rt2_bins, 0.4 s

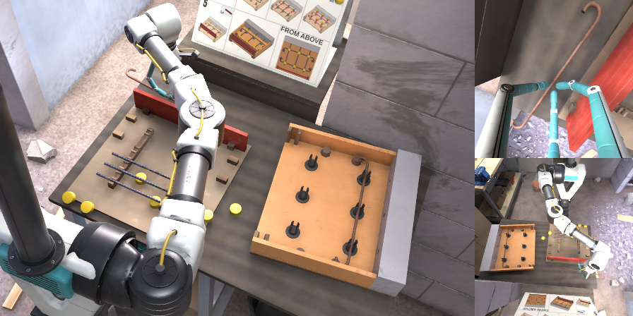R 724 124 29, 3 2 -100, -99 12 -3, 14, tips 0 -17 199, 10 6 199, -9 6 199. Base. Camera -237 -400 1243, 55 16 -82, 37 -93 6

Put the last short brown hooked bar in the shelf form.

0 138 185 128 146 100 115 221 128 129 128 128 128 128 128 128 128 128 128 128
